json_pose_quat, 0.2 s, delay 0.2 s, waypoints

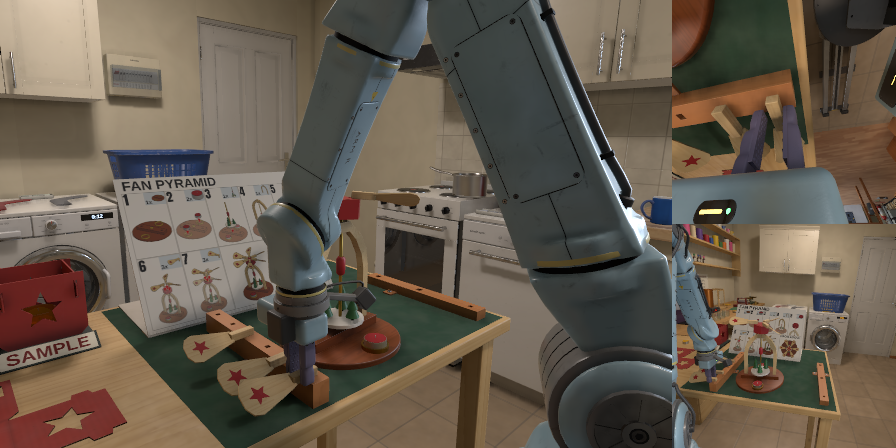R 383 89 907, 0 -4 -100, -100 0 0, 20. Camera -36 407 1208, 74 -65 -19, -66 -75 1
{"arm": {"position": [0.383, 0.089, 0.907], "rotation": [0.014, 0.707, -0.707, 0.013], "gripper": 0.020}}

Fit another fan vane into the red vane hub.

{"arm": {"position": [0.382, 0.089, 0.908], "rotation": [0.010, 0.705, -0.709, 0.012]}}
